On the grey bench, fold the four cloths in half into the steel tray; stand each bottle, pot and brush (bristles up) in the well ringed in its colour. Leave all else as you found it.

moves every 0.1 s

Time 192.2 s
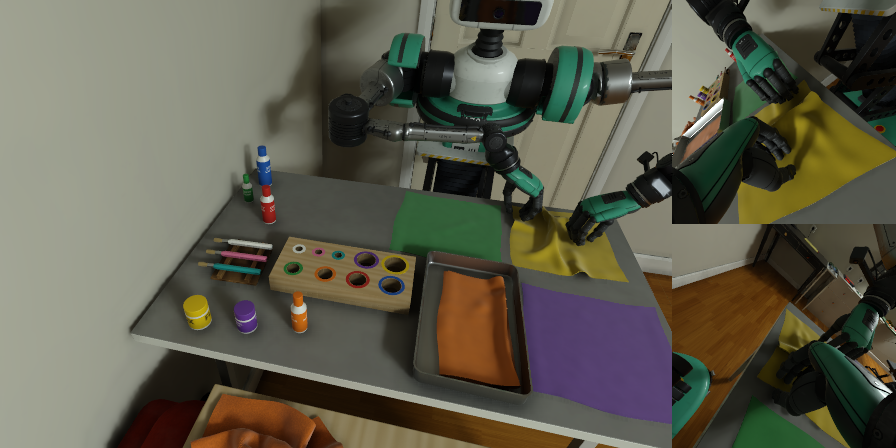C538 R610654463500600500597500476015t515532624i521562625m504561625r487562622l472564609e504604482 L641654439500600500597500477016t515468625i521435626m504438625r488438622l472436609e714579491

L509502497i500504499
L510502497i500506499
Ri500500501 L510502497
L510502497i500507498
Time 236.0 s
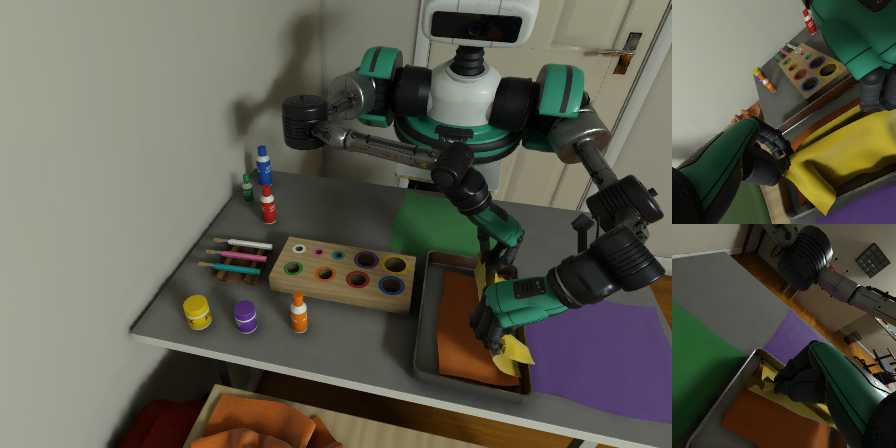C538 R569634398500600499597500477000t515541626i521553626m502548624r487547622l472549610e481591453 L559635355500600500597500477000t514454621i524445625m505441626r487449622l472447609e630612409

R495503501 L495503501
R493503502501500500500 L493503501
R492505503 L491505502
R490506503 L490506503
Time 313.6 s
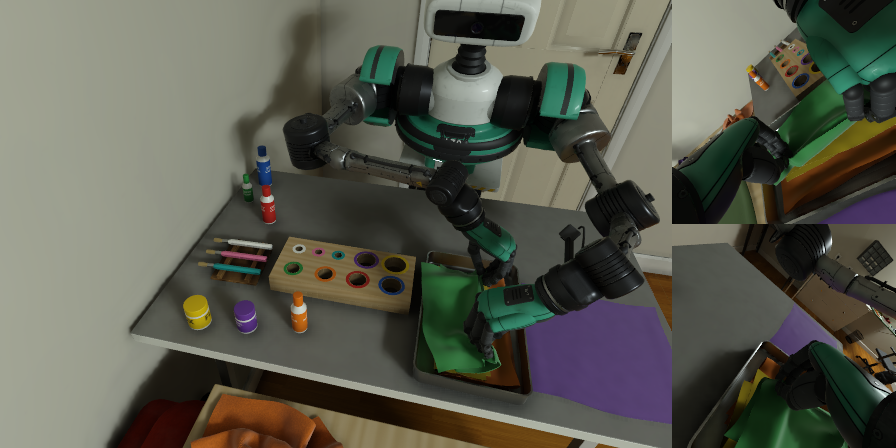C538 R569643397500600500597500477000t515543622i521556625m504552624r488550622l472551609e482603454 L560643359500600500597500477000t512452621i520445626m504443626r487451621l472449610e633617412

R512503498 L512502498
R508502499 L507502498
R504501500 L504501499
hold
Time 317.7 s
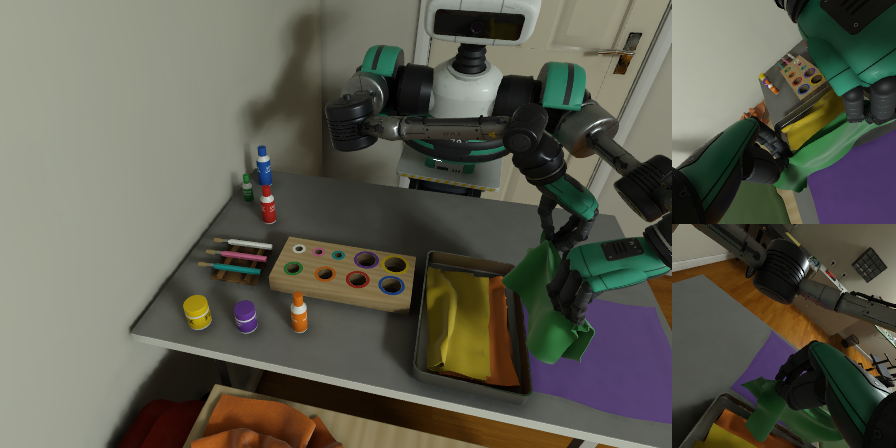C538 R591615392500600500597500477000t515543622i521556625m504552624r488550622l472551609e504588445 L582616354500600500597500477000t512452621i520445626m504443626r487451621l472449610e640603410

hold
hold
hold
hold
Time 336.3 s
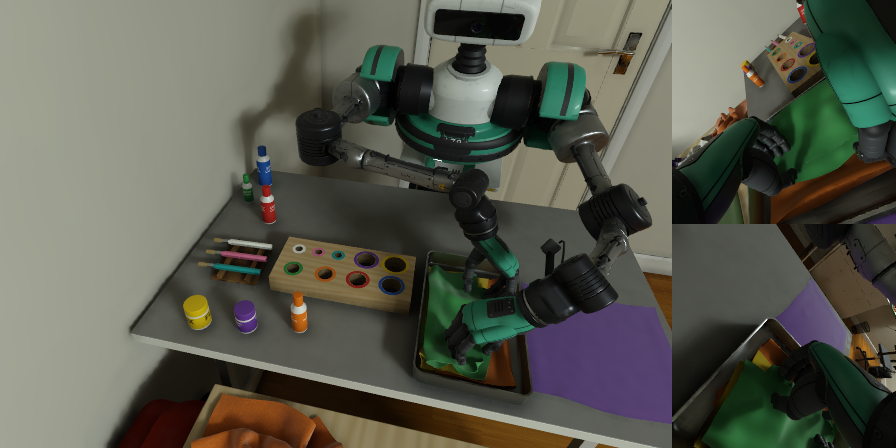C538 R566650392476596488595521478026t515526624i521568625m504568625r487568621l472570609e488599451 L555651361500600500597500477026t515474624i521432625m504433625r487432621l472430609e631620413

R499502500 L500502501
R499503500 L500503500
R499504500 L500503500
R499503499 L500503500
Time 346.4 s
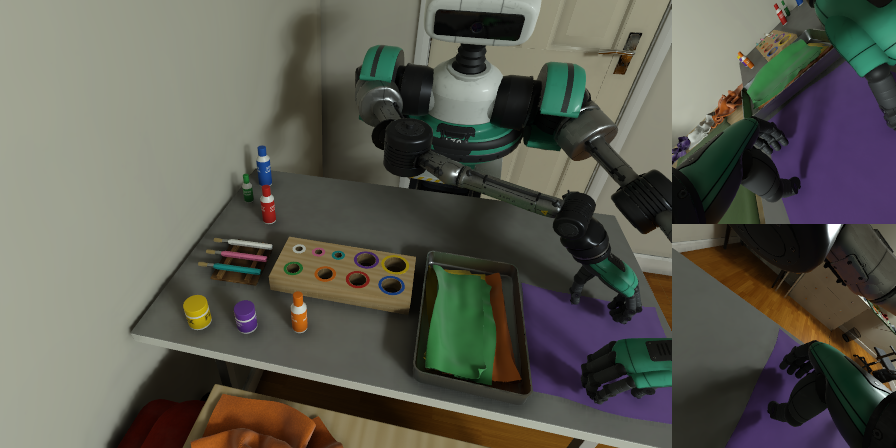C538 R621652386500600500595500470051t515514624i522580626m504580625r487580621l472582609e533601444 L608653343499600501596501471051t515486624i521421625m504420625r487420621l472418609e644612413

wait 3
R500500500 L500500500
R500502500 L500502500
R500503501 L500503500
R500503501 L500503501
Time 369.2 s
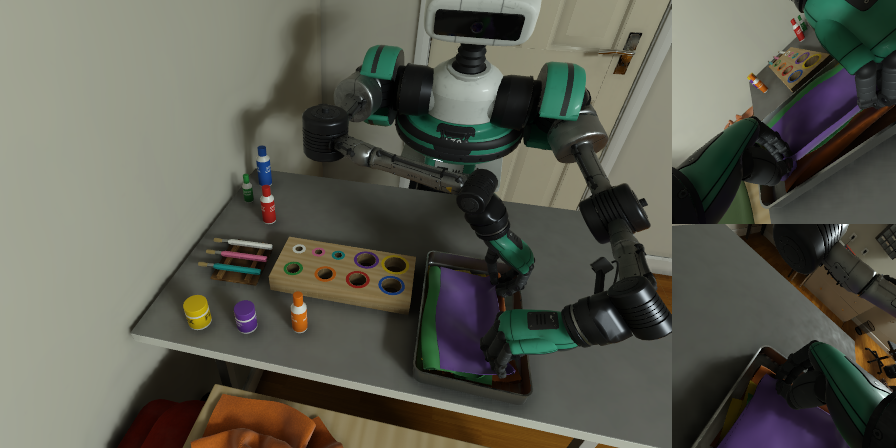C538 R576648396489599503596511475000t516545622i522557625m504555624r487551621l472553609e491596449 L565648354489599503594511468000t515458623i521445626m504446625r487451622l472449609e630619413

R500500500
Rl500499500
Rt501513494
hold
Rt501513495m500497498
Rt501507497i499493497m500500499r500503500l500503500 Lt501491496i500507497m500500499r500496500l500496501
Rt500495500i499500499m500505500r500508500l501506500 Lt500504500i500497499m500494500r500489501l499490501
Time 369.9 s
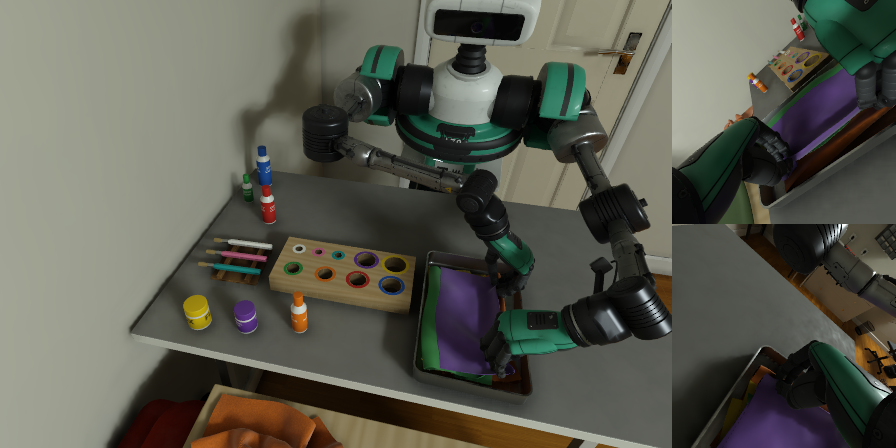C538 R576648396489599503596511475000t516545622i522558625m504555624r487552621l472553609e491596449 L565648354489599503594511469000t516458623i521445626m504445624r487450621l472448609e630619413

Rt499487502i499505500m500508501r500511500l500512500 Lt500512501i500491500m500490501r500485500l500485500
Rt500485502i500506500m500508501r500509500l500509500 Lt499514502i499490500m500491501
Rt500489502l500507500
Rt500496501i500502500m500501500 Li500497500
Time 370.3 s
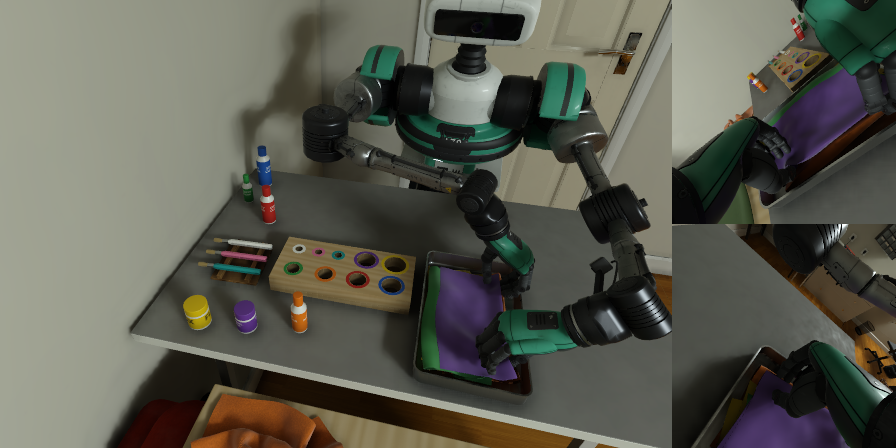C538 R576648396489599503596511475018t515530624i521563625m504564625r487563621l472565609e491596449 L565648354489599503594511469021t515471625i521435625m504435625r487435621l472434609e630619413

Lt500501500r500499500
Li500501500
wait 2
L500498500
R500499500
R499498500 L500497501
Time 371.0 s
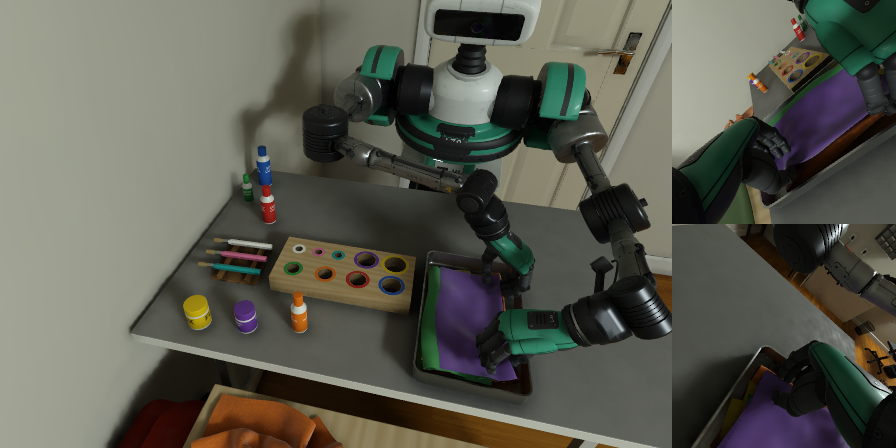C538 R576648396489599503596511475018t515530625i521563625m504563625r487563621l472566610e491596449 L565648354489599503594511469021t515471624i521436625m504435625r487435622l472433609e630619413

R499496501 L500497501
R499496501 L499496501
R500496501 L499496500
R499496500 L499495500
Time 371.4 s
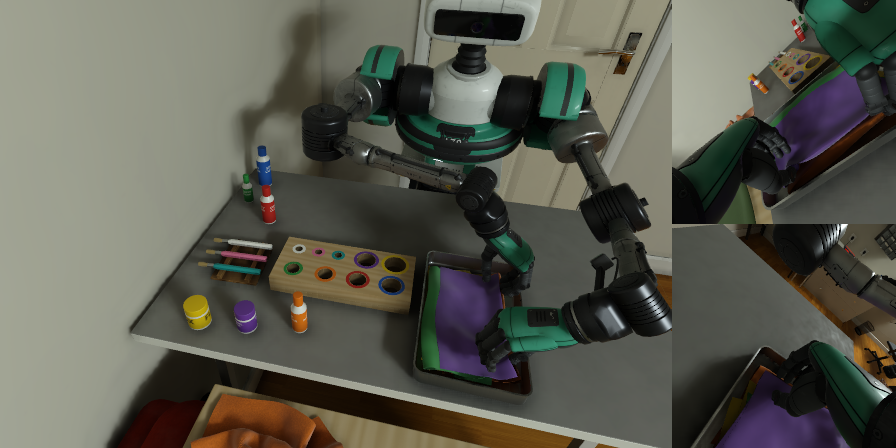C538 R575647397489599503596511475018t515530625i521563625m504563625r487563621l472566610e491595449 L564647354489599503594511469021t515471624i521436625m504435625r487435622l472433609e630619413

R499495500 L499495500
R499496500 L499496501
R500496501 L499497501
R500497501 L500497500
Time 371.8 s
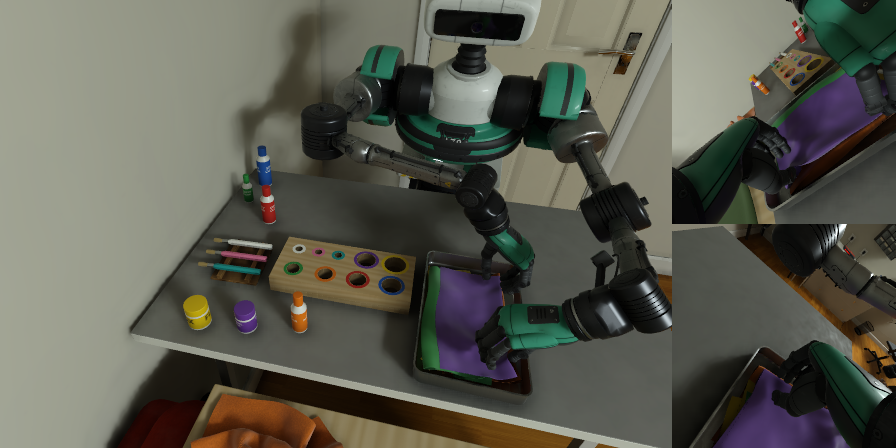C538 R575645397489599503596511475018t515530625i521563625m504563625r487563621l472566610e490595449 L564645354490599503594511469021t515471624i521436625m504435625r487435622l472433609e630618412

hold
R500499500
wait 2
R500498500 L500498501
R500492501499500500500e501505502 L500492501e498494502
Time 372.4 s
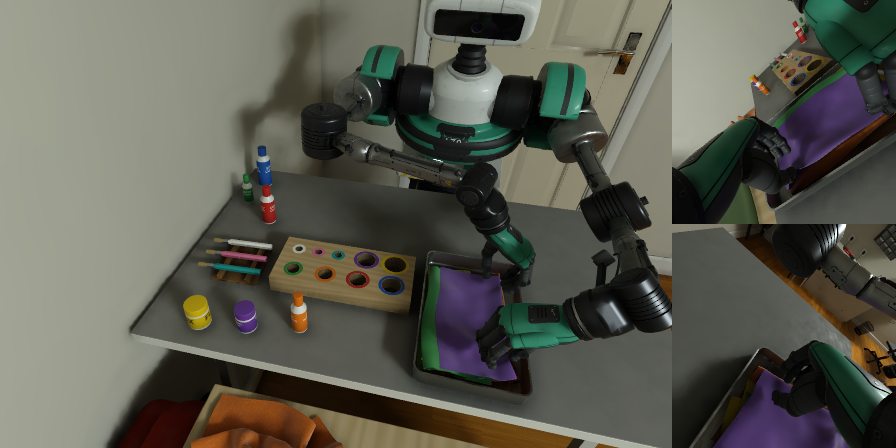C538 R575644396489599503596511475018t515530625i521563625m504563625r487563621l472566610e490594449 L564645354489599503594511469021t515471624i521436625m504435625r487435622l472433609e630618412

R501483501e504508505 L500482501499500500500e493485505
R501475501e508506508 L500473501e489475507
R501472501e511502508 L500472502e487471507
R500475501e511499508 L500475502e488471507
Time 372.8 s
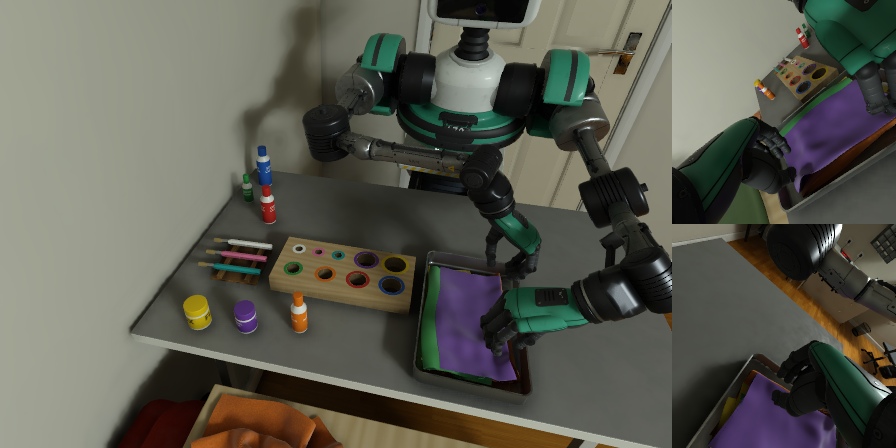C538 R575636397490599502596511475018t515530625i521563625m504563625r487563621l472566610e493596452 L564637354489599502594511468021t515471624i521436625m504435625r487435622l472433609e626609414

R500480500e510495508 L500481500e488471507
R500488499e509492508 L500489499501500499500e489470507
Re506496505 L499498500e493482504
Le497494502
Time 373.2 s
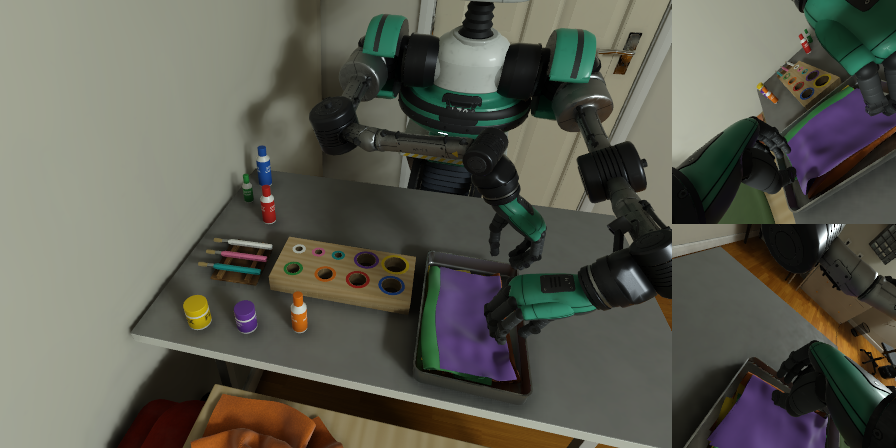C538 R575629397489599502596511475018t515530625i521563625m504563625r487563621l472566610e497594455 L564629354490599503594511468021t515471624i521436625m504435625r487435622l472433609e622598417

R500501500 L501501500
R500496499 L500495498
R500495500e501498501 L501495500e499495501
R500494501e502497502 L500494501e499493501
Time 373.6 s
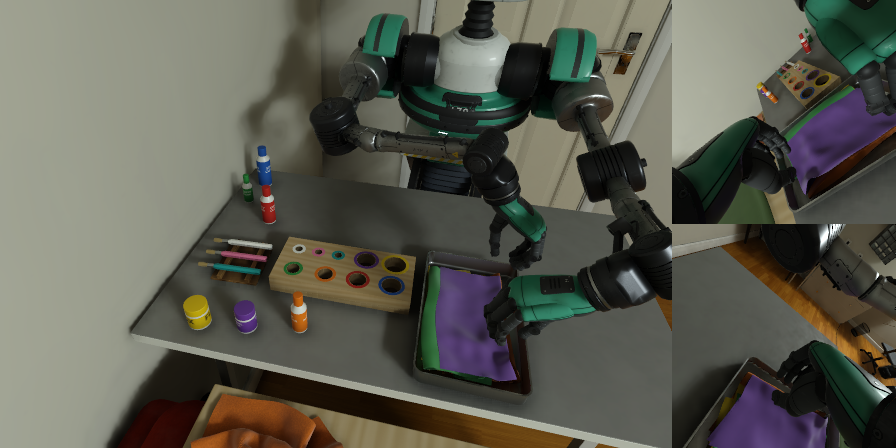C538 R575629396489599502596511475018t515530625i521563625m504563625r487563621l472566610e497594455 L564630354490599503594510469021t515471624i521436625m504435625r487435622l472433609e621598417

R500494501e502497502 L500493501e499492502
R500496501e502498502 L500495501e498493501
R500495500e502497502 L500495500e498493502
R500494500e502497502 L500495500e498493502
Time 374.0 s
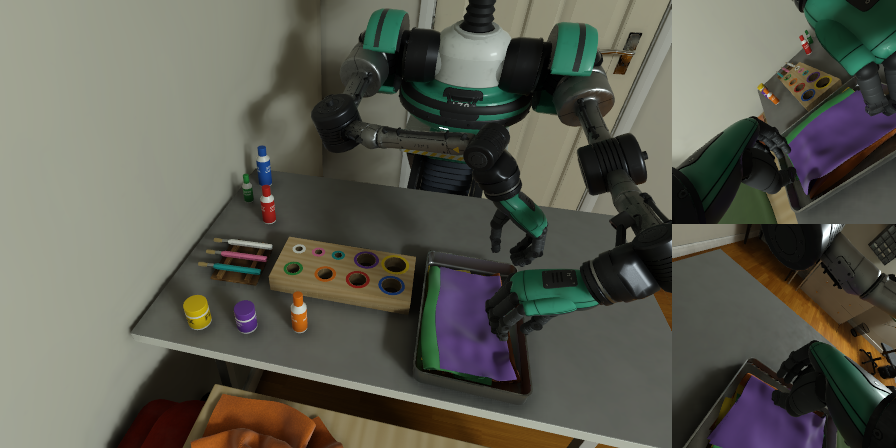C538 R575627397489599502596511475018t515530625i521563625m504563625r487563621l472566610e498593456 L564627354490599503594510469021t515471624i521436625m504435625r487435622l472433609e621595418

R500494500e502497502 L500495501e498493501
R500495500e502498501 L500494500e498493501
R500496500e502498501 L500495500e498493501
R500497501e502499501 L500497500e498495501
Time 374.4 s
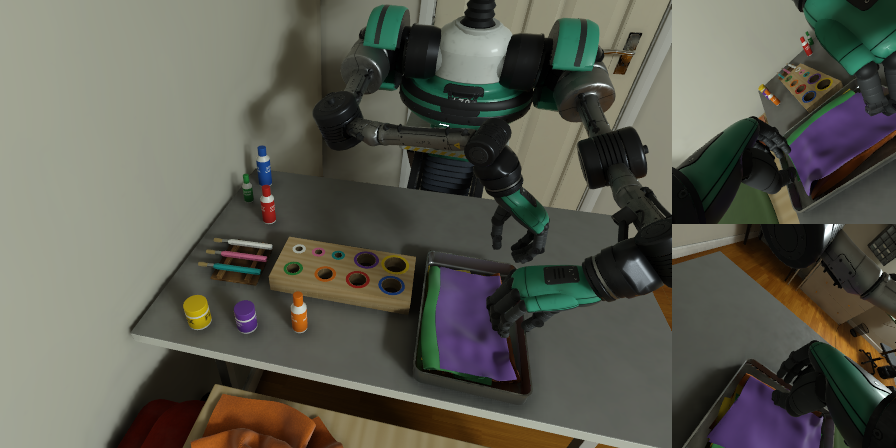C538 R575625397489599502596511475018t515530625i521563625m504563625r487563621l472566610e499592456 L564626354490599503594510469021t515471624i521436625m504435625r487435622l472433609e620592418

R500496500e502498501 L500497500e498495501
L500498501e499497501
hold
L500499500
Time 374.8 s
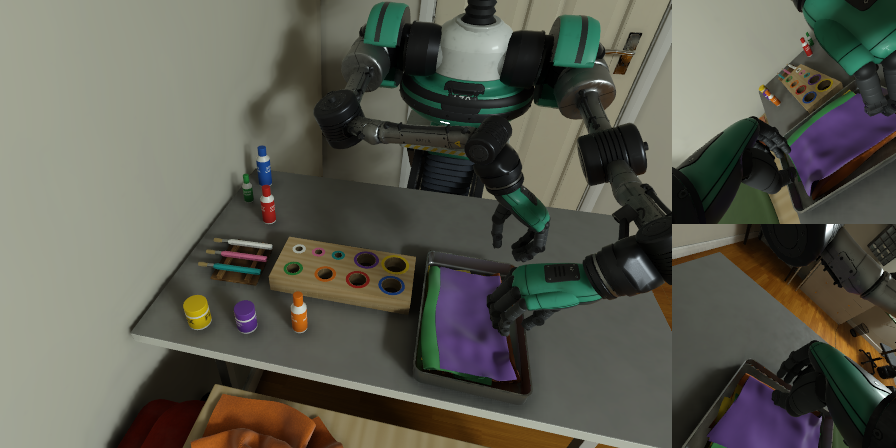C538 R575624396489599502596511475018t515530625i521563625m504563625r487563621l472566610e499591457 L564625354490599503594510469021t515471624i521436625m504435625r487435622l472433609e619590418

hold
hold
hold
hold
L501499500
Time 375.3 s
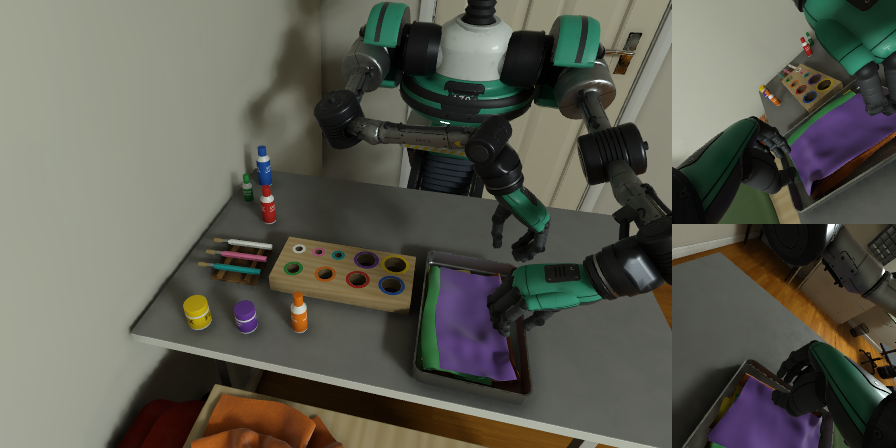C538 R575624396489599502596511475018t515530625i521563625m504563625r487563621l472566610e499591457 L564625354490599503594510469021t515471624i521436625m504435625r487435622l472433609e619590418

L502499500 B500500499
L504499499500499500500 B500500497
L505500499 B499499495
L507500498500499500500 B499499495
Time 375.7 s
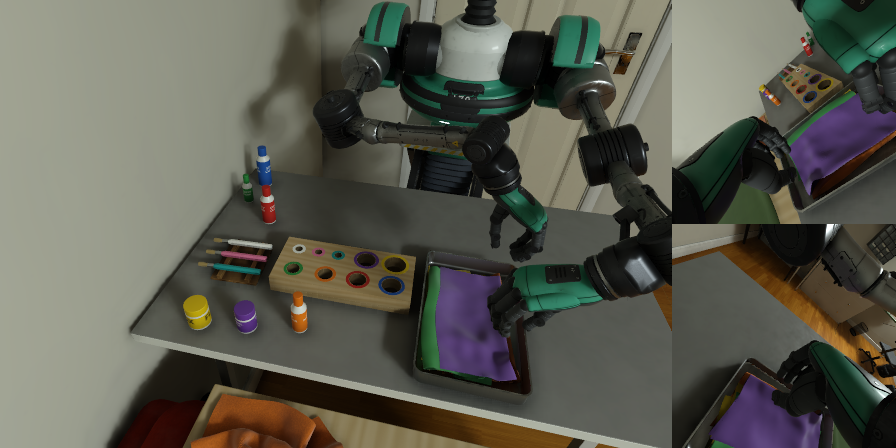C538 R574624397489599502596511474018t515530625i521563625m504563625r487563621l472566610e499591457 L564625354490599503594510469021t515471624i521436625m504435625r487435622l472433609e619591418

R500499501 L508499499500499500500 B498499494
L510498498500498500500 B498499492
L511500497500498500500 B498499491
L512500497500498500500 B499499490
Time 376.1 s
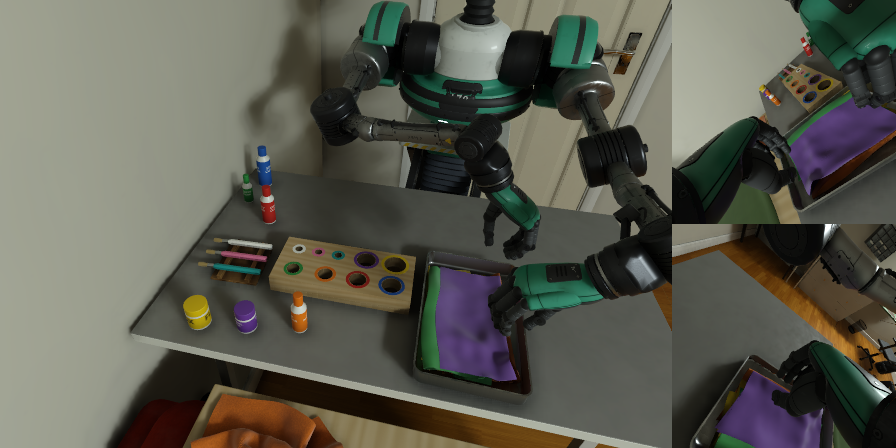C538 R571624398489599502596511472018t515530625i521563625m504563625r487563621l472566610e497591460 L564625354490599503594510469021t515471624i521436625m504435625r487435622l472433609e620591418

L514500497500498500500 B498498489
L515500496500497500500 B497498487
L516499496500497500500 B497498486
L518498496500497500500 B497498485
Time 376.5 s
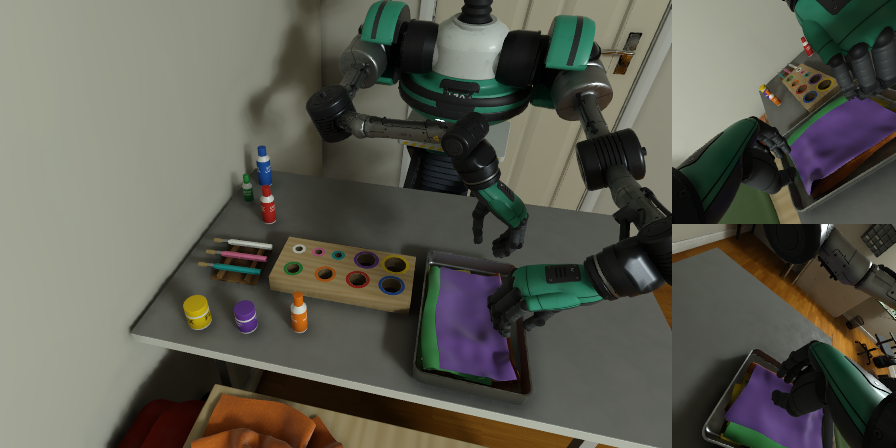C538 R566624399490599503594511469018t515530625i521563625m504563625r487563621l472566610e495591464 L564625354490599503595510469021t515471624i521436625m504435625r487435622l472433609e620593418

L520499496500497500500 B497498485
L520500495500497500500 B497498484
L522500495500497500500 B496497483
L523499494500496500500 B496497481
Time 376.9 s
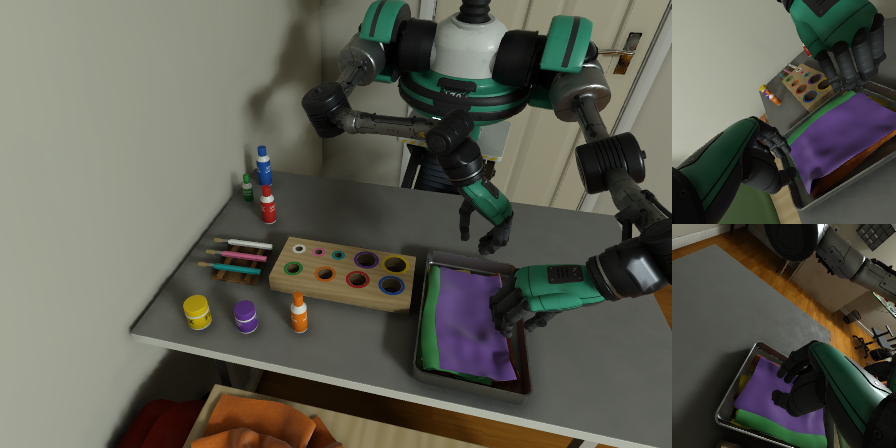C538 R561624401490599503593511465018t515530625i521563625m504563625r487563621l472566610e492591469 L565625354490599503594511469021t515471624i521436625m504435625r487435622l472433609e620594418

L524499495500496500500 B496497480
L525499495500496500500 B496497480
L526501494500496500500 B495497479
L527500493500496500500 B496497478
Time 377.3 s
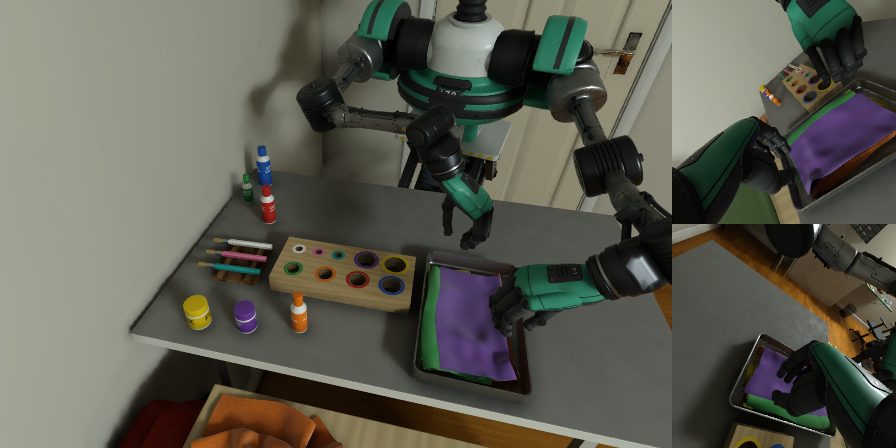C538 R553624405490599504591511459018t515530625i521563625m504563625r487563621l472566610e489591476 L565625354490599503594511469021t515471624i521436625m504435625r487435622l472433609e620596418

L528499493500496500500 B496497477
L528499493500495499500 B495497477
L528500494500495499500 B495497476
L530499494500495500500 B495497476
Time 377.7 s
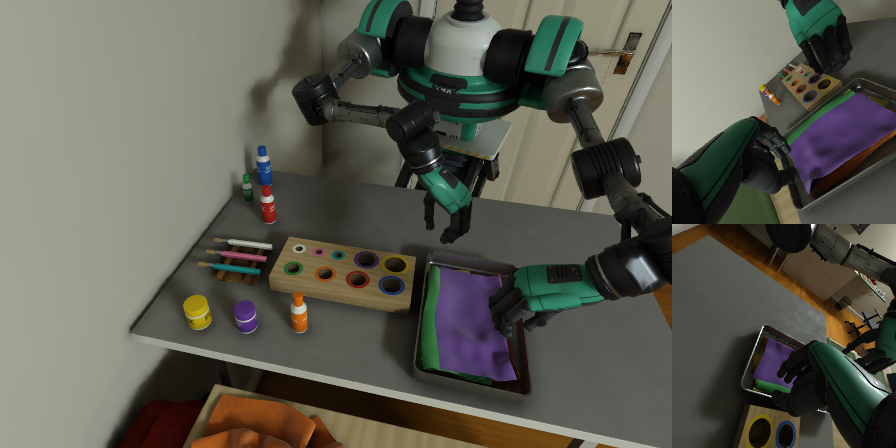C538 R545624409490599505588511453018t515530625i521563625m504563625r487563621l472566610e486591485 L564625354490599503594510469021t515471624i521436625m504435625r487435622l472433609e619597417

L530499493500495500500 B495496475
L531500492500495500500 B494496475
L531500493500495500500 B495496474
L532499493500495500500 B495497474
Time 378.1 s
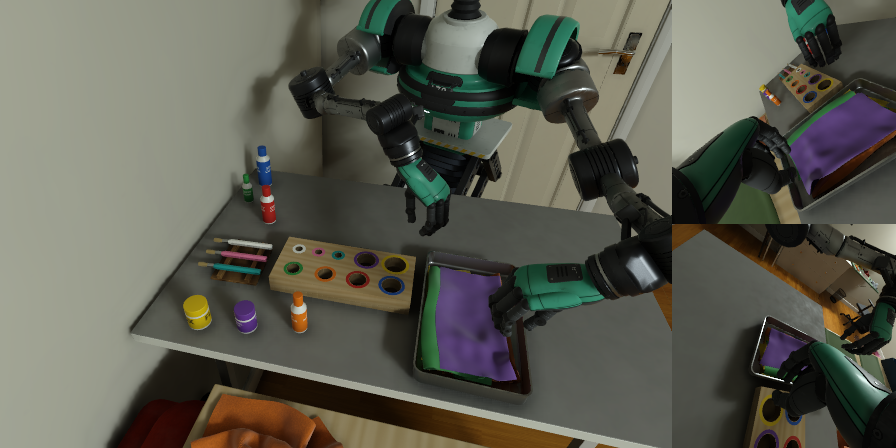C538 R537624414491599505584511448018t515530625i521563625m504563625r487563621l472566610e483591494 L564625354490599503594511469021t515471624i521436625m504435625r487435622l472433609e618598417

L533500492500495500500 B495496474
L533500492500495500500 B494496474
L533499493500494500500 B494496473
R500499501500500499500 L532499493500494500500 B494497473
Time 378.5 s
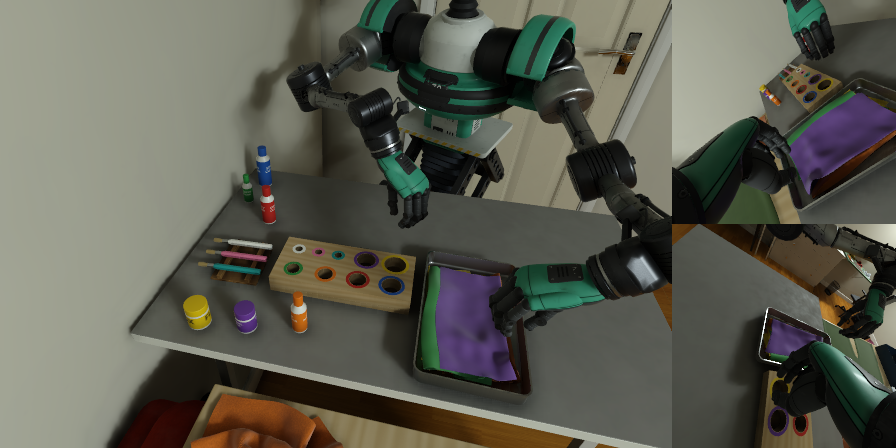C538 R528624421491599506580511441018t515530625i521563625m504563625r487563621l472566610e481591504 L565625354489599503595511469021t515471624i521436625m504435625r487435622l472433609e618598418

L533499492500495499500 B495497474
L533500492500495499500 B495496474
L532500492500495500500 B495496473
L532500493500495500500 B494496473
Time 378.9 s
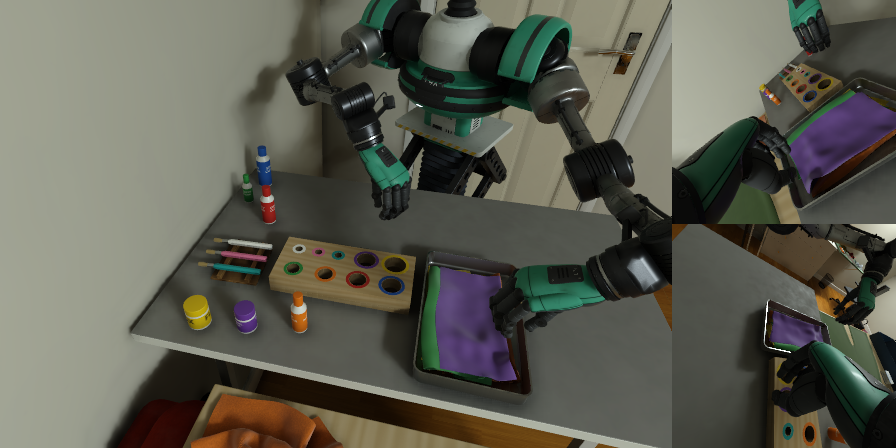C538 R520624427492599507575510435018t515530625i521563625m504563625r487563621l472566610e479592514 L564625354490599503594511469021t515471624i521436625m504435625r487435622l472433609e616598418

L532498493500495500500e521496502 B494497474
L532499493500495500500 B494496474
L532499493500495500500 B495496474
L530501493500495500500 B495496475
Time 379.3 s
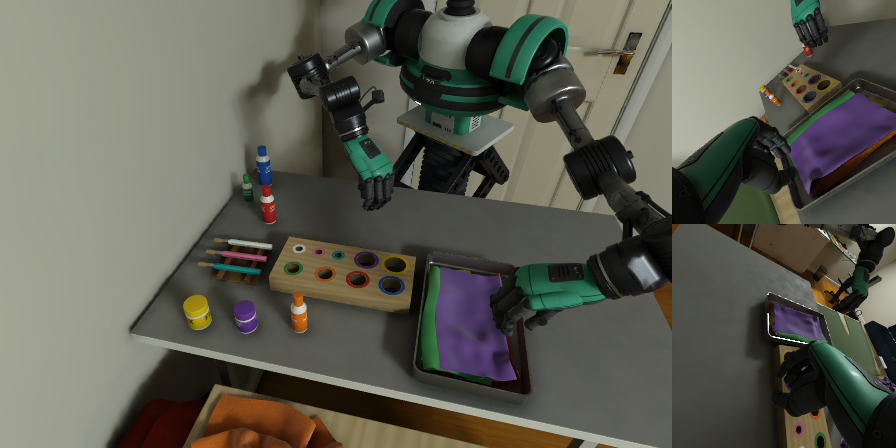C538 R513624435493599507570510429018t515530625i521563625m504563625r487563621l472566610e479592524 L565625354489599503594511469021t515471624i521436625m504435625r487435622l472433609e616597418

L529499493500495500500 B495497475
L530500492500495499500 B495497475
L530499493500495499500 B495497476
L529499493500495500500 B495497477
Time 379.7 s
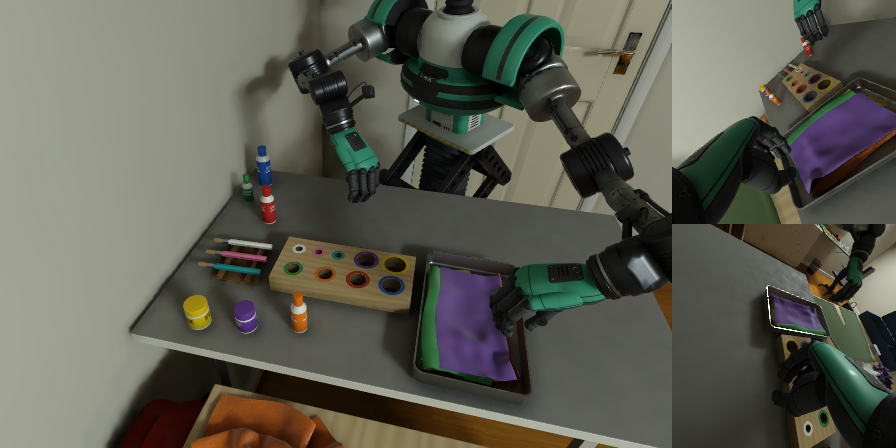C538 R507624442493599508565510425018t515530625i521563625m504563625r487563621l472566610e479592534 L565625354490599503595510469021t515471624i521436625m504435625r487435622l472433609e615596419

L528500494500496500500 B495497478
L526500494500496500500 B496497478
L525500494500496500500 B496497479
L524499494500496500500 B496497480
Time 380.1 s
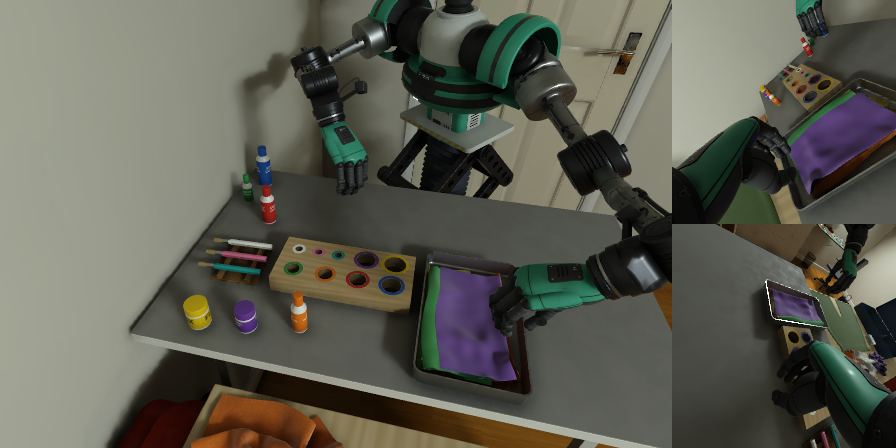C538 R502624449494599508560510421018t515530625i521563625m504563625r487563621l472566610e480592542 L565625354490599503594511469021t515471624i521436625m504435625r487435622l472433609e614595419

L524499494500496500500 B496497481
L523499495500496500500 B496497481
L522500495500496499500 B496497482
L520500495500497499500 B496498483
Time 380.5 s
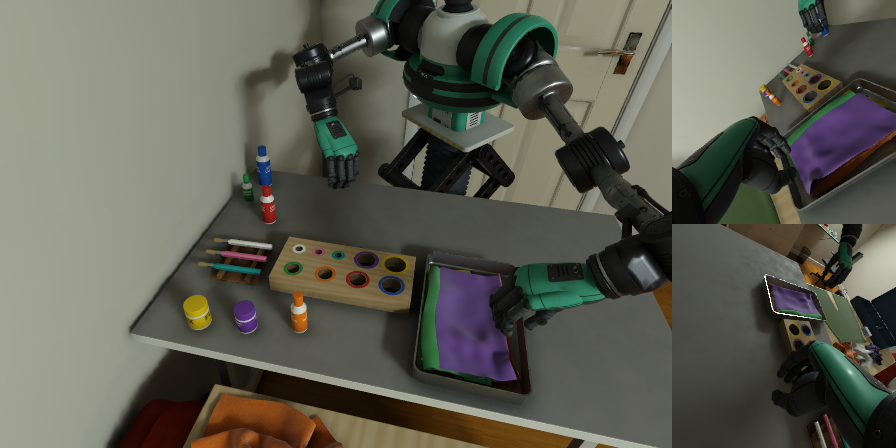C538 R498624455494599508556510418018t515530625i521563625m504563625r487563621l472566610e481592549 L565625354490599503595510469021t515471624i521436625m504435625r487435622l472433609e613594420

L519499495500497500500 B497498484
L518500495500497500500 B497498485
L516500496500497500500 B497498487
L515499497 B497498488
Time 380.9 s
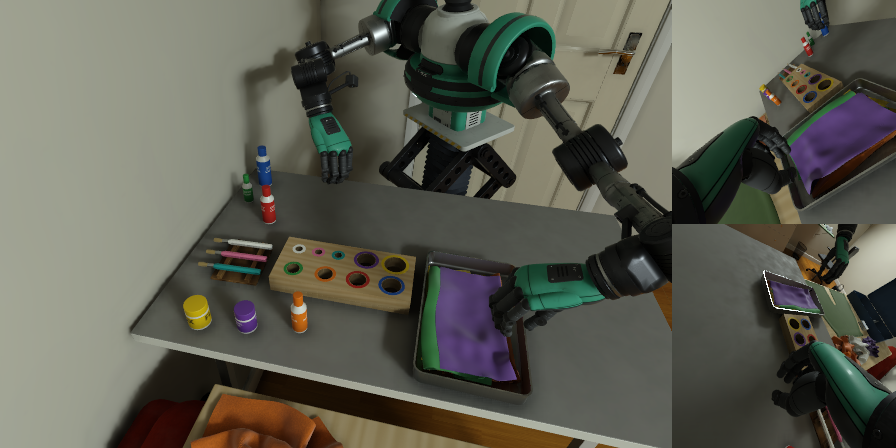C538 R495624459495599509553510416018t515530625i521563625m504563625r487563621l472566610e482592555 L565625354490599503594511469021t515471624i521436625m504435625r487435622l472433609e612593420

L514499497500498500500 B498498489
L512500497500498500500 B498499490
L510500497500498499500 B498499491
L510500497 B499499492
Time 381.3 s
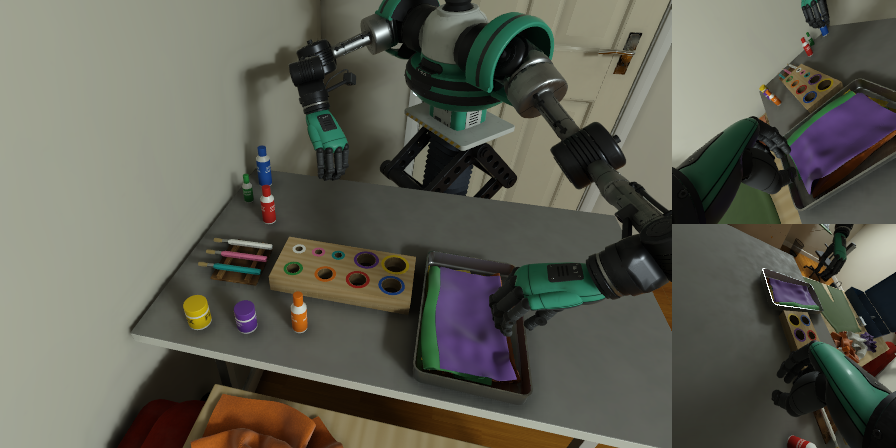C538 R493624463495599509550510414018t515530625i521563625m504563625r487563621l472566610e483592559 L565625354490599503594510469021t515471624i521436625m504435625r487435622l472433609e611592420

L509500499500499500500 B499499493
L506499499 B499499495
L505500499500499500500 B499499496
B499500497
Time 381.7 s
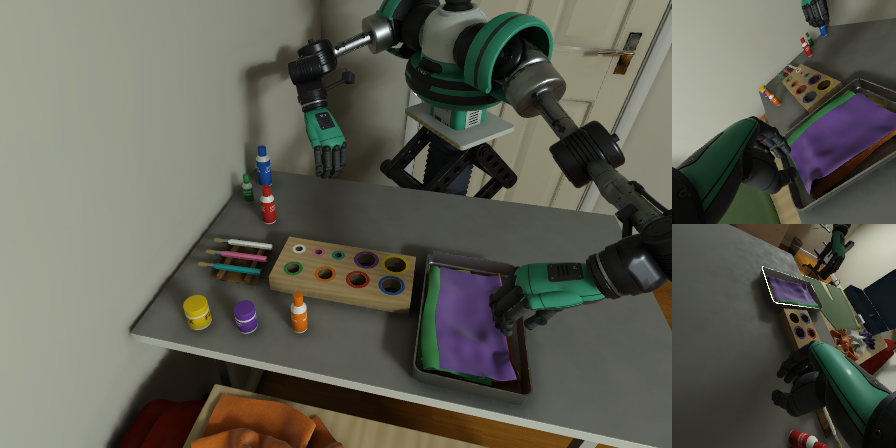C538 R492624465495599509549510413018t515530625i521563625m504563625r487563621l472566610e483592561 L565625354490599503594510469021t515471624i521436625m504435625r487435622l472433609e610592421

L502500500
hold
hold
hold
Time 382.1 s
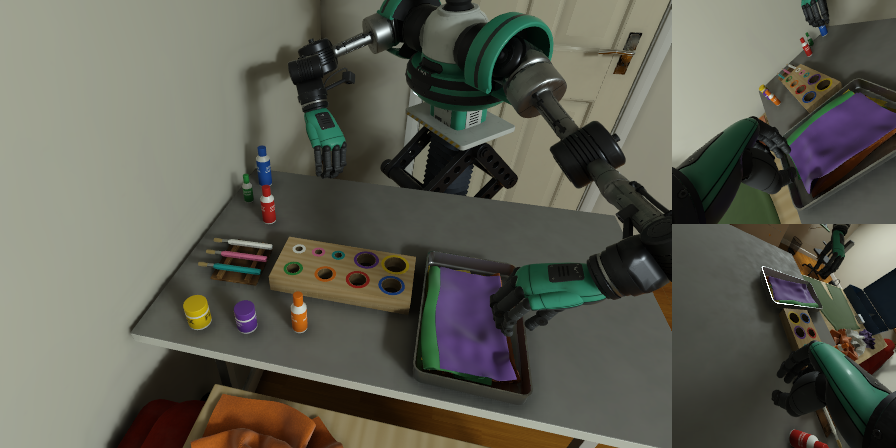C538 R493624465495599509549510413018t515530625i521563625m504563625r487563621l472566610e483592561 L565625354490599503594510468021t515471624i521436625m504435625r487435622l472433609e610592421

R501499502500501498500
R503499504500502495500
R505499506500503491500
R506499508500505489500
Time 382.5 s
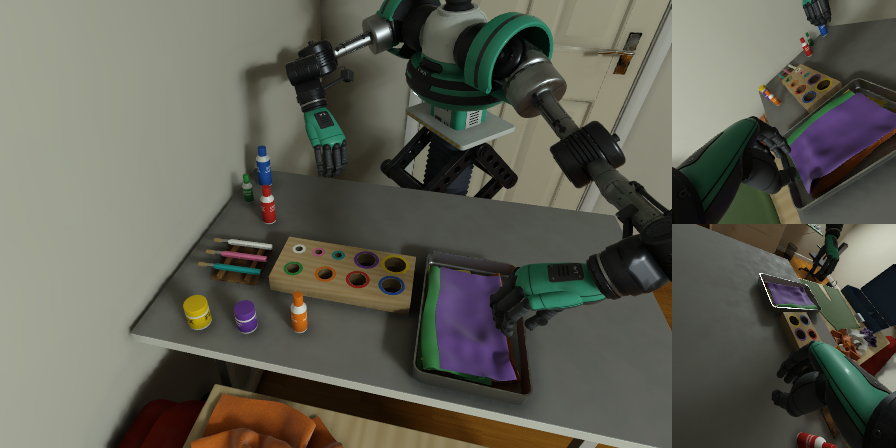C538 R494624466502600509547507412018t515530625i521563625m504563625r487563621l472566610e483593563 L565625354490599503594510468021t515471624i521436625m504435625r487435622l472433609e610592421

R508498511500506486500
R510498513500507483500
R510497514500508482500
R510498513500508482500
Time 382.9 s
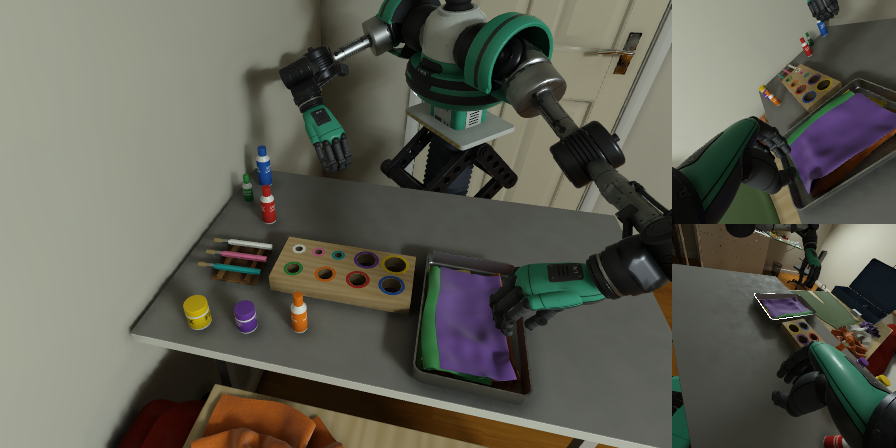C538 R499623471524597507539497408018t515530625i521563625m504563625r487563621l472566610e483599569 L565625354490599503594510468021t515471624i521436625m504435625r487435622l472433609e610592421

R510499513500507482500
R511499513500507481500
R512499514500507481500
R511499514500508482500
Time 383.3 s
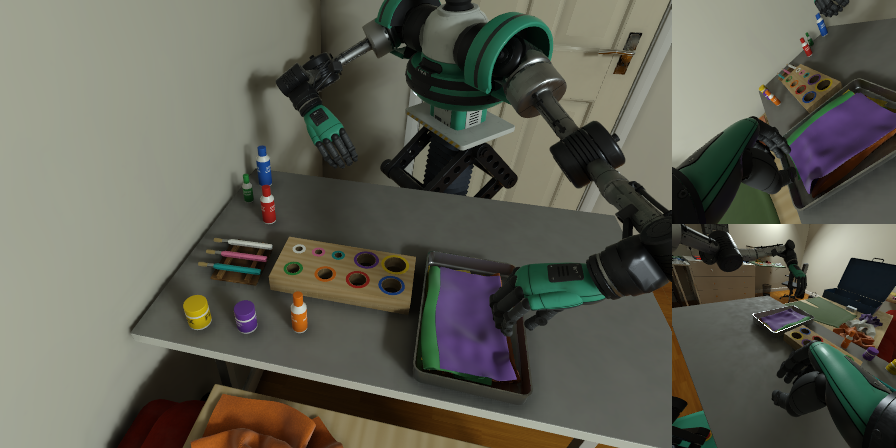C538 R505622476552586502526487404018t515530625i521563625m504563625r487563621l472566610e485606576 L565625354490599503594510468021t515471624i521436625m504435625r487435622l472433609e610592421

R511499514500508482500
R511499514500507482500
R511499514499507481500e508516523
R512499514499507481500
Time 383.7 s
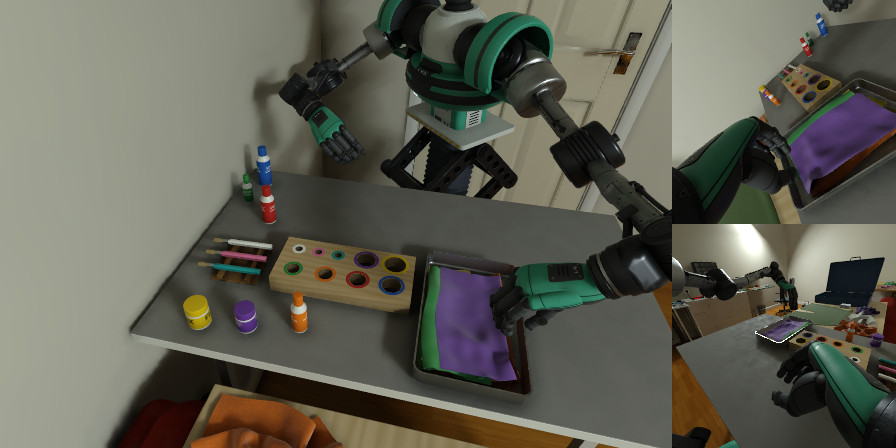C538 R509621481569572496513482403018t515530625i521563625m504563625r487563621l472566610e488614585 L565625354490599503594510468021t515471624i521436625m504435625r487435622l472433609e610592421

R512499514500508482500
R512500514500507482500
R512500514500507482500
R512500514500507481500
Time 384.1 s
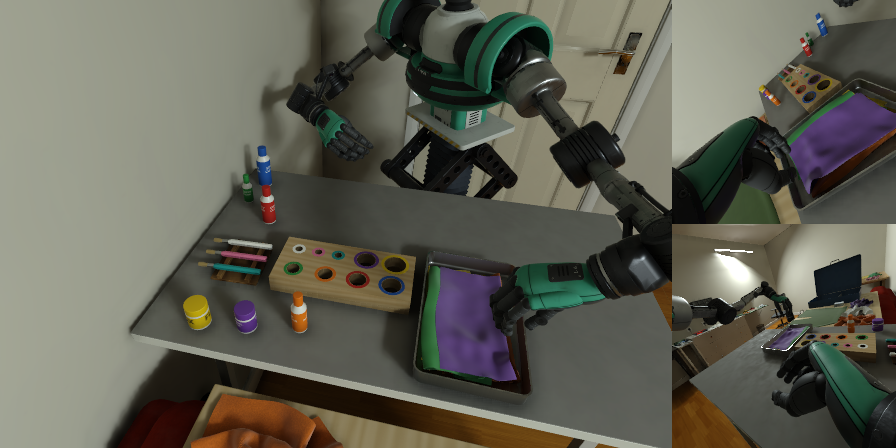C538 R515620487586550486495480402018t515530625i521563625m504563625r487563621l472566610e493621595 L565625354490599503594510468021t515471624i521436625m504435625r487435622l472433609e610592421

R512500514500507481500
R512500514500507482500
R513500514500508482500
R513500514500508482500
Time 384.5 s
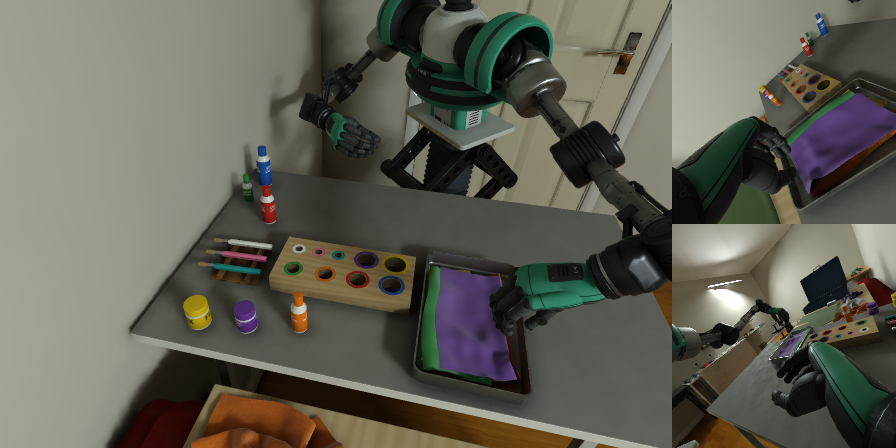C538 R520620492593529477482482403018t515530625i521563625m504563625r487563621l472566610e501626606 L565625354490599503594510468021t515471624i521436625m504435625r487435622l472433609e610592421

R514500514499507481500
R513500514499507481500
R514500514500507482500
R514500514500507482500
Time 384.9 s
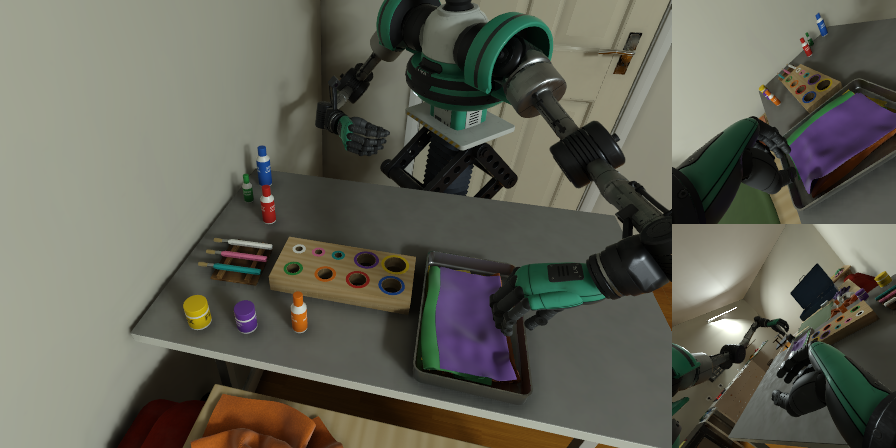C538 R526619498594502466466489406018t515530625i521563625m504563625r487563621l472566610e512630616 L565625354490599503594510468021t515471624i521436625m504435625r487435622l472433609e610592421

R514500514499507482500
R514500514499507481500
R514500514500507482500e530501522
R515500514500507482500e531499521
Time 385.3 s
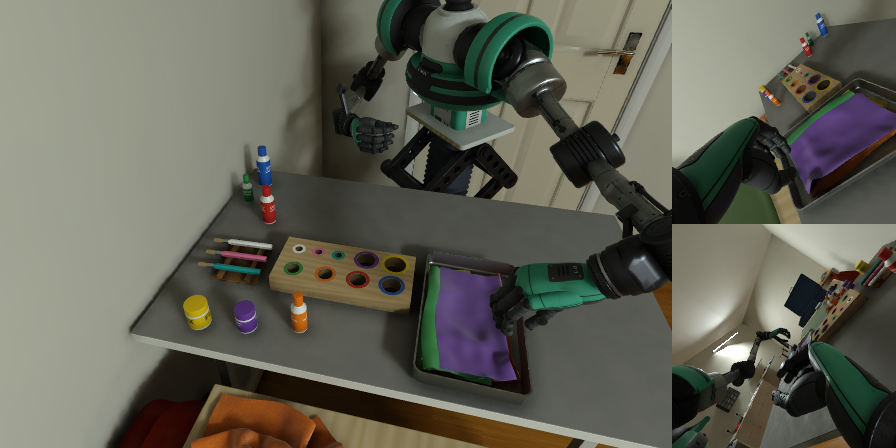C538 R531618502589481458456497410018t515530625i521563625m504563625r487563621l472566610e524632625 L565625354490599503594510468021t515471624i521436625m504435625r487435622l472433609e610592421

R515500514500508482500e534499520
R514499513499508482500e537499518
R513499511499506484500
R511499509499505486500
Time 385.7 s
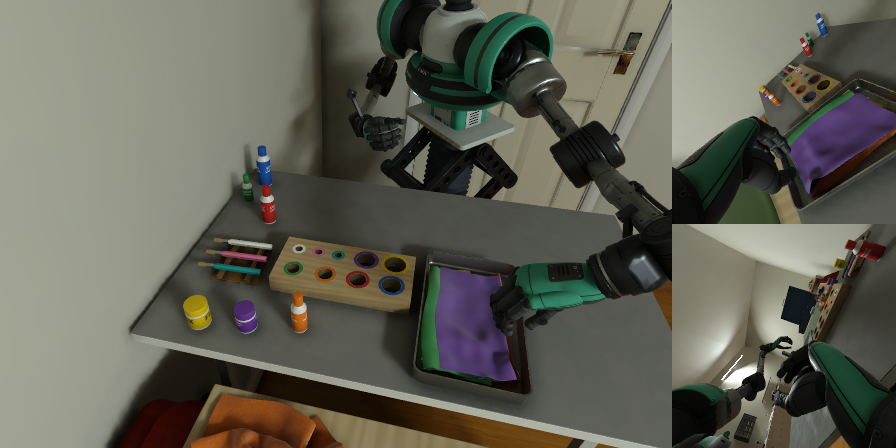C538 R537617508575459449447510416018t515530625i521563625m504563625r487563621l472566610e538631632 L565625354490599503594510468021t515471624i521436625m504435625r487435622l472433609e610592421

R509500507500504490500
R506499506500503493500
hold
hold
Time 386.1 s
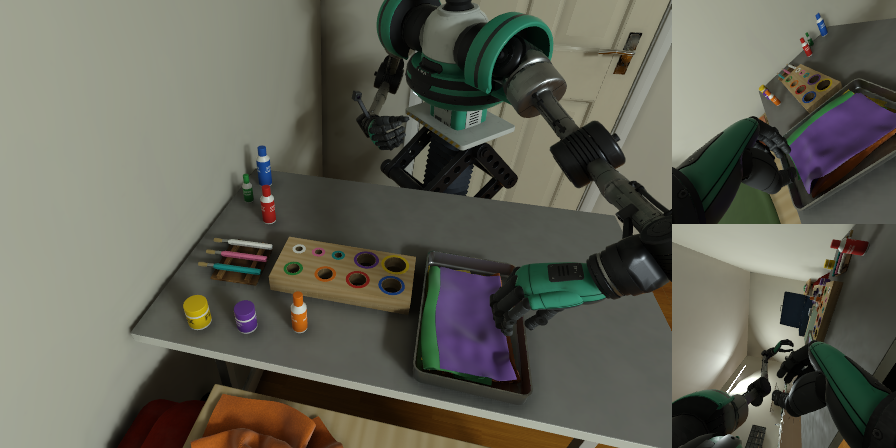C538 R539617509569452446445514418018t515530625i521563625m504563625r487563621l472566610e545630635 L565625354490599503594510468021t515471624i521436625m504435625r487435622l472433609e610592421

R500500500
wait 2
B505496500
B514489500
B524481500
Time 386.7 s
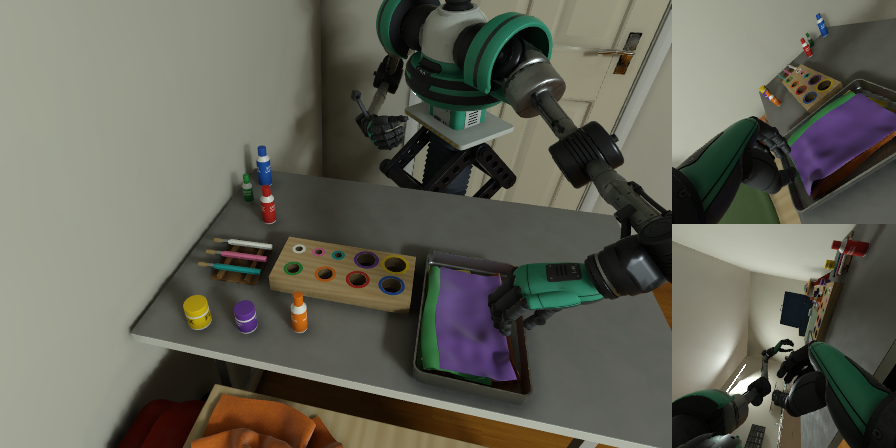C538 R537617510570453446445514417018t515530625i521563625m504563625r487563621l472566610e542630635 L563625354489599503594511469021t515471624i521436625m504435625r487435622l472433609e607592421

B531474500
B538469500
B541466500
B542466500
